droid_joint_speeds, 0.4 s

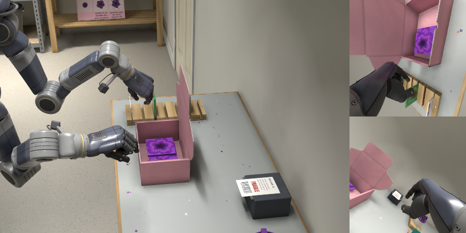R joints -30 16 77 126 49 -87 -49, 456 -280 252, 59 16 -79, 76 20 62, 9, tips 15 29 124, 15 63 125, 6 44 75, -10 40 66, -22 39 60. L joints 2 28 -19 100 -11 -97 -29, 518 186 146, 5 57 -82, -85 45 26, 10, tips 15 -29 124, 15 -65 125, 6 -44 74, -10 -40 66, -22 -39 59. Torso joints 666. Base. Camera 426 -1377 1041, 11 84 -53, 99 -13 0

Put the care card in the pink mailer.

[0.00, 0.00, 0.00, 0.00, 0.00, 0.00, 0.00, 0.90, 0.000, 0.000, 0.000, 0.000, 0.000, 0.000, 0.000, 0.000, 0.000, 0.000, 0.000, 0.000, 0.000, 0.000, 0.000, 0.29, -0.70, 0.16, 0.47, -0.47, 0.74, 0.51, 0.90, 0.000, 0.000, 0.000, 0.000, 0.000, 0.000, 0.000, 0.000, 0.000, 0.000, 0.000, 0.000, 0.000, 0.000, 0.000, 0.000, 0.000, 0.000, 0.000]
